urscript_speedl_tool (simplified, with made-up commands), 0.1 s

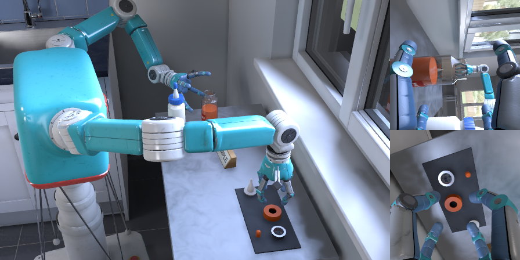R 198 826 887, 1 100 1, -59 0 81, 58, tips 0 -36 123, 35 0 123, 0 35 123, -35 0 123. L 2 821 1427, 72 0 -69, 45 -76 47, 126, tips 0 73 123, 73 0 123, 0 -73 123, -73 0 123. Base. Camera 968, -1 57 82, 100 2 0

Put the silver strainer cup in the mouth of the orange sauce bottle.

right: speedl(in_tool([-0.004, -0.086, 0.127, 0.00, -0.02, -0.16]), a=5)
right: rq_move(138)
right: set_thumb([0.000, 0.000, 0.000])
right: set_index([0.000, 0.000, 0.000])
right: set_middle([0.000, 0.000, 0.000])
right: set_ring([0.000, 0.000, 0.000])
left: speedl(in_tool([0.090, -0.059, -0.030, 0.38, -0.53, -0.17]), a=5)
left: rq_move(0)
left: set_thumb([0.000, 0.000, 0.000])
left: set_index([0.000, 0.000, 0.000])
left: set_middle([0.000, 0.000, 0.000])
left: set_ring([0.000, 0.000, 0.000])
set_base([0.000, 0.000, 0.00])
